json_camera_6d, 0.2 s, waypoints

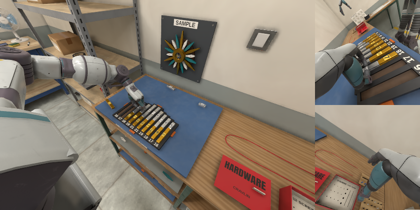R 607 207 218, 0 71 70, 63 -55 56, 119, tips 21 -14 152, 30 130 154, 6 130 155. L -124 22 812, 13 77 62, -79 -30 53, 5, tips 24 -40 133, 27 -75 135, 9 -56 79. Base. Head 39 44. Camera 620, 0 -72 -70
{"right": {"position": [0.607, 0.207, 0.218], "rotation": [-0.779, -0.438, 0.448, 0.627, -0.545, 0.557], "gripper": 0.119, "thumb": [0.021, -0.014, 0.152], "index": [0.030, 0.130, 0.154], "middle": [0.006, 0.130, 0.155]}, "left": {"position": [-0.124, 0.022, 0.812], "rotation": [-0.599, 0.560, -0.572, -0.791, -0.302, 0.532], "gripper": 0.005, "thumb": [0.024, -0.040, 0.133], "index": [0.027, -0.075, 0.135], "middle": [0.009, -0.056, 0.079]}, "base": [0.000, 0.000, 0.000], "head": [0.678, 0.774]}

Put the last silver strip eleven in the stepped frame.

{"right": {"position": [0.607, 0.207, 0.218], "rotation": [-0.779, -0.438, 0.448, 0.627, -0.545, 0.557], "gripper": 0.119, "thumb": [0.021, -0.014, 0.152], "index": [0.030, 0.130, 0.154], "middle": [0.006, 0.130, 0.155]}, "left": {"position": [-0.124, 0.023, 0.813], "rotation": [-0.599, 0.560, -0.572, -0.791, -0.302, 0.532], "gripper": 0.000, "thumb": [0.025, -0.043, 0.132], "index": [0.027, -0.072, 0.134], "middle": [0.009, -0.056, 0.079]}, "base": [0.000, 0.000, 0.000], "head": [0.677, 0.774]}
